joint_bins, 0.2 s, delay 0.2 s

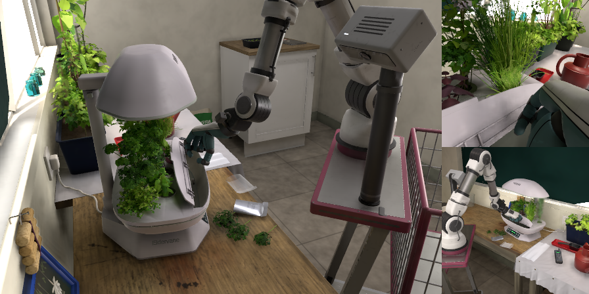R joints -36 27 13 132 68 -44 5, 706 220 145, 29 33 -90, 88 -47 11, 16, tips 17 22 107, 19 62 109, 6 44 68, -10 42 60. Camera 273 991 588, 37 -83 -42, -92 -40 -3

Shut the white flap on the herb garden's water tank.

123 127 129 126 139 124 124 53 128 128 129 128 129 128 128 128 129 128 127 129
